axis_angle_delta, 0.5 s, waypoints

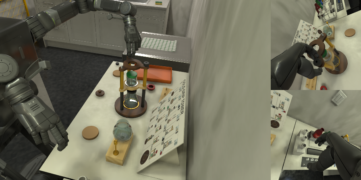R 399 -268 342, 0 0 -100, 94 -34 0, 69, tips 16 5 124, 21 90 125, 4 89 125, -10 40 66, -21 39 60. L 465 350 321, 0 1 -100, -49 87 1, 35, tips 15 -22 124, 23 -71 125, 6 -72 125, -10 -40 66, -22 -39 59. Base. Camera 698 -570 803, -16 78 -61, 97 23 4

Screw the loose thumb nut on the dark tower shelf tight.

right position: -0.1 0.0 0.0; gripper: 6.9; thumb: 0.0 0.0 0.0; middle: 0.0 -0.1 0.1; ring: 0.0 0.0 0.0; little: 0.0 0.0 0.0
left position: -0.1 -0.1 0.0; rotation: -0.01 -0.01 1.00 49.1; gripper: 3.4; thumb: 0.0 0.0 0.0; index: 0.0 0.0 0.0; middle: 0.0 0.0 0.0; ring: 0.0 0.0 0.0; little: 0.0 0.0 0.0
base: 0.0 0.0 0.0
